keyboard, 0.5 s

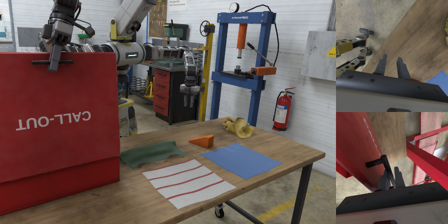R -332 119 807, -11 93 -36, 56 -24 -80, 15. L 149 428 1625, 0 100 0, 88 0 -47, 28. Base. Camera 573, 1 28 96, 100 -5 0

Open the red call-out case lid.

R> d26 f4 s30 e2 j11 x1
